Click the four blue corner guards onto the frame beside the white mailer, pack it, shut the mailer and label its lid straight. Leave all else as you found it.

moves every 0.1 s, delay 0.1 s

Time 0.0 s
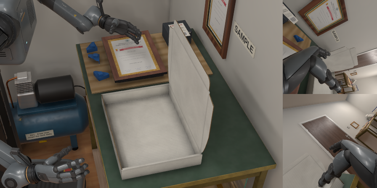C541 R446767478582487556550468420096t517487622i529606624m506607625r482607621e335738509 L483745624522487403405474482096t517513622i529394624m506393625r482393621e370723695

hold
B499500494
B498500480
B496500464
R499500499 L500500499 B496500459
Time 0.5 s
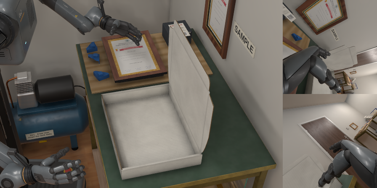C541 R440767474584487552546468417096t517487622i529606624m506607625r482607621e330738511 L485745618516487402404474487096t517513622i529394624m506393625r482393621e375723695

B497500470
B499500489
hold
hold
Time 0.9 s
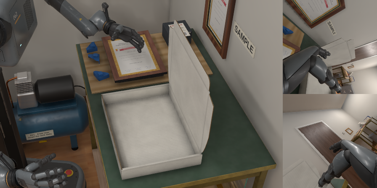C541 R432767470587487547541468415096t517487622i529606623m506607625r482607621e325737513 L486745611511487401404474493096t517513622i529394624m506393625r482393621e381723694

R501500501 L500500501
hold
hold
hold
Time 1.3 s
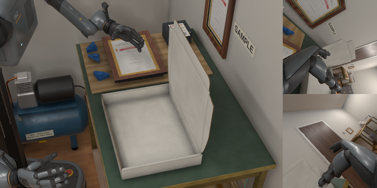C541 R433767470587487547541468415096t517487622i529606623m506607625r482607621e326738513 L486745612511487401404474492096t517513622i529394624m506393625r482393621e380723694

hold
hold
Lm500509501r500504501
Lm500534493r502523500
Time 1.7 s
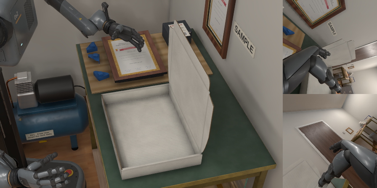C541 R433767470587487547541468415096t517487622i529606623m506607625r482607621e326738513 L486745612511487402404474492096t517513622i529394624m506395625r482394621e380723694

Lm500555472r505557482
Li500501500m500550457r504560457
Lm500527462r503539451
hold
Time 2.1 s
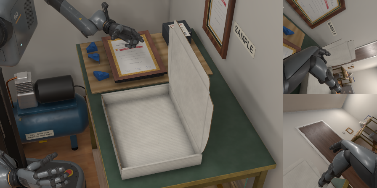C541 R433767470587487547541468415096t517487622i529606623m506607625r482607621e326738513 L486745612511487401404474492071t517513622i529395624m506454585r487459583e380723694

Lm500503492r500502487
Lm500501495r500500494
Lr500499495
Rm500491501r500497501 Lr500499497
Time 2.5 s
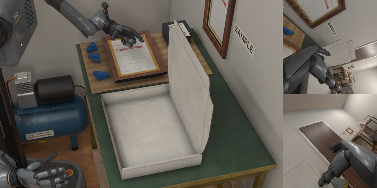C541 R433767470587487547541468415096t517487622i529606623m506607625r482607621e326738513 L486745612511487401404474493070t517513622i529395624m506456576r487460568e380723694

Rm500466493r502477499
Rm500445472r505443481
Ri500499500m500450457r504440456
Rm500472462r502461451
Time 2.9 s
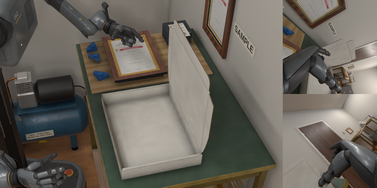C541 R433767470587487547541468415075t517487622i529606624m506552599r487552603e326738513 L486745612511487401404474493070t517513622i529395624m506456575r487460567e380723694

Rm500491480
Rm500497492
Rm500500495r500500494
R502499501t500504501i499491501r500501496 L501500501501500500500t500496501i499509501
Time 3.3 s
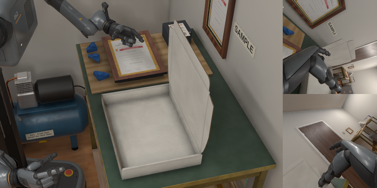C541 R433767470587487547541468415070t517487622i529605624m506543577r487540570e326738513 L486745612511487401404474493070t517513622i529395624m506456575r487460567e380723694

R507496505498498501500t500509502i499486502 L504502503504499499500t500491502i499514502
R515492510496497502500t500511501i499485497 L508505506508498497500t500489501i499515497
R525487517494495503500t500512500i499487492 L512508509513496495500t500488500i499513492
R532483525493493504500t500511495i499488486 L516509512517496494500t500489495i499512486
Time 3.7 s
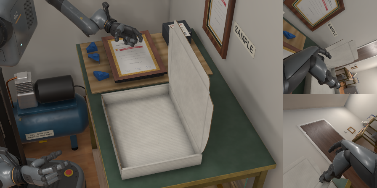C541 R440764475585492552546464419050t517499624i527586621m506544575r487540567e326738512 L489748614514499401403480486049t517501624i527414621m506456575r487460567e381723695

R534482531491492505500t500512489i499489488 L519511514519496494500t500488489i499511488
R534482535490492505500t500512485i499490492 L520512515521495494500t500488485i499510492
R532482537489491504500t500511488i499490497 L520512514521496494500t500489488i499510497
R528483539488491504500t500510494i499494499 L520511514521497494500t500490494i499506499
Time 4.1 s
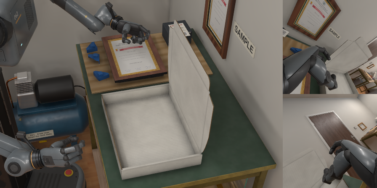C541 R454757491578506563559457432027t517515609i526572609m506544575r487540567e328738507 L498754621521527406403495477027t517485609i526428609m506456575r487460567e385722695

R526484542487490504500t500510498i499495500 L520512513522497495500t500490498i500505500
R525485543487490504500t500504499i499495499m500500499r500500499 L521513513522497496500t500496499i499505499m500500499r500500499
R523487544486490504500t500497500i500499500r500499500 L521512513522498497500t500503500i500501500m500499500r500500499
R521488544485489503500t500501500 L521512514522499497500t500499500m500499500r500501500
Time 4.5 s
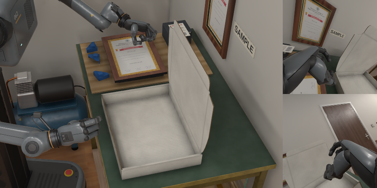C541 R465751510567524571570448451017t517522607i526566608m506544575r487540566e332739499 L508761627527555421404510474017t517478607i526434608m506456575r487460566e393720696

R520490544484489503500t500503500 L521513513523499498500t500497500m500500501r500500501
R518492542483489503500 L521514512523499498500
R517494540483489502500t501505499i500494498r500501499 L521513512522500499500t501495499i500506498m500501499r500500499
R515496538483490502500t500499500i500499500r500501500 L521513512522501500500t500501500i500501500m500500499r500500499e531481501
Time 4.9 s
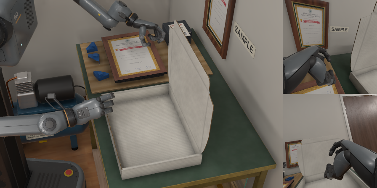C541 R472748529553544572578442477014t517525607i526567608m506544574r487540567e343738484 L517768633529577444404521479014t517475607i526433608m506456575r487460567e404715697

R514498536483490501500t500500501i500501500 L522513513522501501500t500500501i500499500
R513500534483490501500i500503501 L522514514522501501500i500497501
R513502531483490501500 L522514513522502502500r500500501
R513503529483490500500 L522514512523502503500
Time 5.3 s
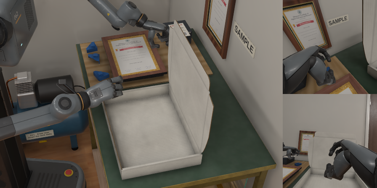C541 R478749544542563565580441505014t517525608i526567609m506544574r487541567e363733468 L527775641527592472404525489014t517475608i526433609m506456574r487460566e417709695

R513504526483490500500t500500499 L522514511522502503500t500500499
R512506524483490500500e561464473 L522515511522503504500
R512507522483490500500e562460480 L523516512522503505500
R514508519483490500500e560461489 L523516513521503506500
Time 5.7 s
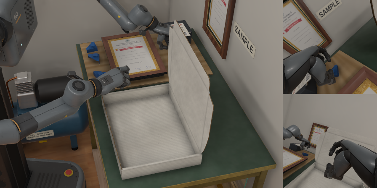C541 R483752555534578553577445532014t518525607i526567609m506544574r487541567e389719457 L537782647520598504402520502014t518475607i526433609m506456574r487460567e430708689

R515509516482491500500 L521515512520503506500
R516510514482491500500 L518513510518503505500
R517510513483491500500 L513510507513502504500
R516509511485492499500 L508506505508501503500
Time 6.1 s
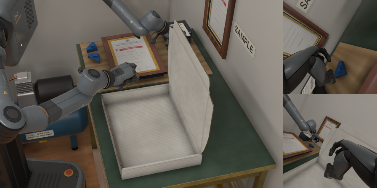C541 R490758561528589535571456555014t518525607i526567609m506544574r487541567e412704458 L545788653513595529401511510014t518475607i526433609m506456574r487460567e440709680

R512507507489494499500 L504502502
R507504504493496500500 L500500500501500500500
R502501502
hold
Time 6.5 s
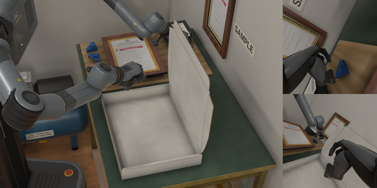C541 R494760562527593526567463564014t518525607i526567609m506544574r487541567e421698461 L546789653512594532401509511014t518475607i526433609m506456574r487460567e441709678

hold
hold
L498506501
L496511501
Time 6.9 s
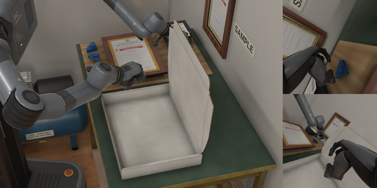C541 R493760562527593526567463564014t518525607i526567609m506544574r487541567e421698461 L545789654512594532401509511014t518475607i526433609m506456574r487460567e441710678

L495515501
L496516501
L498514501e500505497
L499512500500501500500e501503497
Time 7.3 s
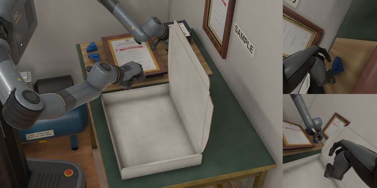C541 R493760562527593526567463564014t518525607i526567609m506544574r487541567e421698461 L544796654512594532401509511014t518475607i526433609m506456574r487460567e441713677

L500508500
L500505500
hold
L500501500
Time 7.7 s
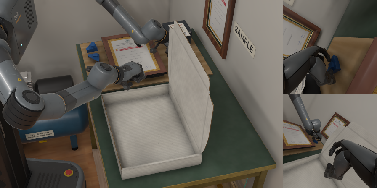C541 R493760562527593526567463564014t518525607i526567609m506544574r487541567e421698461 L544799654512594532401509511014t518475607i526433609m506456574r487460567e441714676

Lt500498500i500502500
Lt500495500i500505500
hold
Li500505500
Li500505500
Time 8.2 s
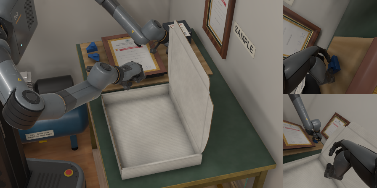C541 R493760562527593526567463564014t518525607i526567609m506544574r487541567e421698461 L544799654512594532401509511008t518471607i525437609m506456574r487460567e441714676

Lt500502500i500501500r500500499
Lt501498499i500503498m500500498r500500498
Lt501493497i500506496m500500497r500500497
L500499500t501492497m500500497r500500497
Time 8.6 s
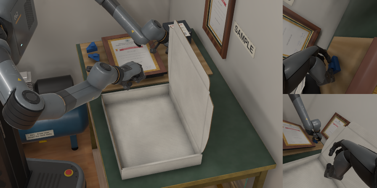C541 R493760562527593526567463564014t518525607i526567609m506544574r487541567e421698461 L544799654512594532401509511007t518471607i525439608m506456573r487460565e441714676

L499494500t501491497i500508497m500500497r500500497
L499488500m500500497r500500497
L497480502500501501500i499509496m500500497r500500497
L492474504499503502500t501491497m500500497r500500497
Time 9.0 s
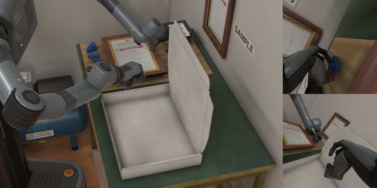C541 R493760562527593526567463564014t518525607i526567609m506544574r487541567e421698461 L543794654512594532401509512006t517470607i525439609m506456569r487460561e440711679

L481474508499507505500m500500497r500500497
L470479512499510507500
L462482515498514508500m500500497r500499498
L456486517497516509500e473460527
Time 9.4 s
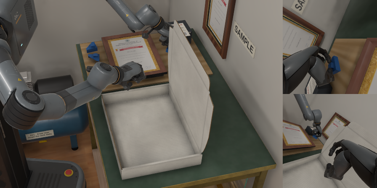C541 R493760562527593526567463564014t518525607i526567609m506544574r487541567e421698461 L531784659508596528404500527006t517470607i525439609m506456566r487460558e432698690

L453488519497517507500e472458523
L451490519497517506500m500499499r500499499e467461520
L450492519497517504500
R500500500 L449494520497517502500
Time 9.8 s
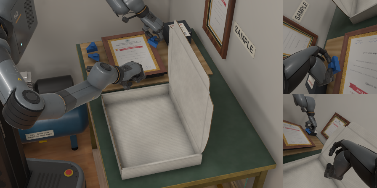C541 R493760562527593526567463564014t518525607i526567609m506544574r487541567e421698461 L510779667507597522414495551006t517470607i525439609m506455564r487458557e418681699

L449496520497517500500
L450498519497517499500
L456500517498514498500
L465501514499511497500
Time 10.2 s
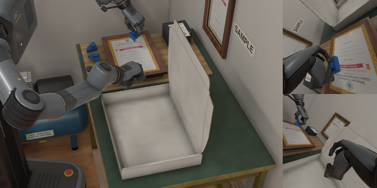C541 R493760562527593526567463564014t518525607i526567609m506544574r487541567e421698462 L489777675514598516428499570006t517470607i525439609m506455564r487458557e404669702

L467504511499510498500
L461505513499512497500
L453507517499514495500e479487498
L450508518499514494500e479491498
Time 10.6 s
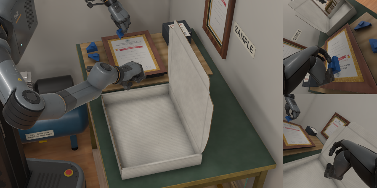C541 R494760562527593526567463564014t518525607i526567609m506544574r487541567e421698461 L472779681523597512442504582006t517470607i525439609m506455564r487458557e395663701

L453508517499513493500
L462508514499510494500
L475508510500507497500
L487505505500504499500
